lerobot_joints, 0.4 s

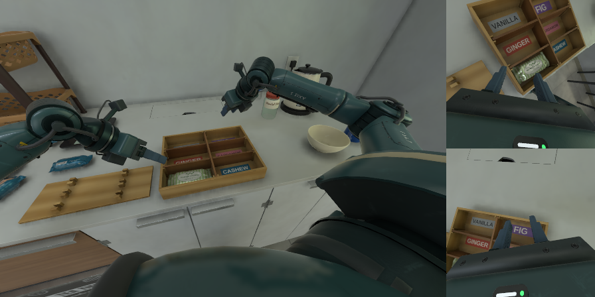R joints 73 67 -61 109 -113 72 34, 547 -324 1069, 62 7 -78, 11 -99 0, 37. L joints 77 28 -69 103 -94 72 15, 461 -21 1043, 11 -56 -82, -84 -49 22, 57. Torso joints 413. Base. Head -30 42. Camera 102 -42 1347, 64 -37 -67, -50 -87 0
{"right_j1.pos": 72.8, "right_j2.pos": 67.4, "right_j3.pos": -60.8, "right_j4.pos": 109.1, "right_j5.pos": -113.2, "right_j6.pos": 72.3, "right_j7.pos": 34.4, "right_grip.pos": 34, "left_j1.pos": 76.7, "left_j2.pos": 28.5, "left_j3.pos": -68.7, "left_j4.pos": 102.9, "left_j5.pos": -93.8, "left_j6.pos": 72.4, "left_j7.pos": 15.2, "left_grip.pos": 52, "t1.pos": 412.5, "forward.pos": 0.0, "left.pos": 0.0, "turn_left.pos": 0.0, "pan.pos": -30.0, "tilt.pos": 42.0}

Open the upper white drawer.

{"right_j1.pos": 72.2, "right_j2.pos": 63.4, "right_j3.pos": -62.2, "right_j4.pos": 109.5, "right_j5.pos": -119.7, "right_j6.pos": 74.5, "right_j7.pos": 43.3, "right_grip.pos": 34, "left_j1.pos": 70.4, "left_j2.pos": 37.2, "left_j3.pos": -65.2, "left_j4.pos": 107.6, "left_j5.pos": -99.3, "left_j6.pos": 63.7, "left_j7.pos": 39.6, "left_grip.pos": 49, "t1.pos": 412.5, "forward.pos": 0.0, "left.pos": -0.2, "turn_left.pos": 0.0, "pan.pos": -30.0, "tilt.pos": 42.0}
